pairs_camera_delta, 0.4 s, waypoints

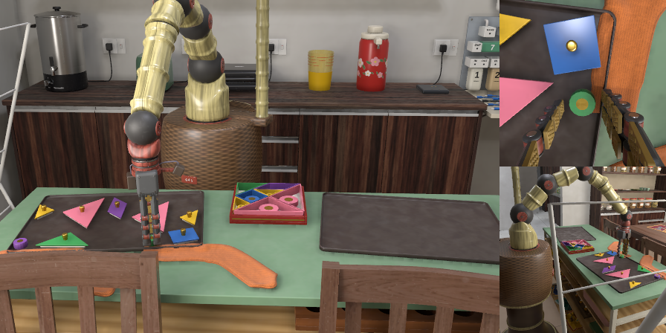R -252 167 1338, 0 93 36, 22 35 -91, 55. Base. Camera 675, 0 -93 -36

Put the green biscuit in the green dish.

position x=+0 y=+4 z=+1 rotation rx=-0.2 ry=+0.0 rz=+0.0 grip=-19 | base forward=+0 left=+0 turn_left=+0.0
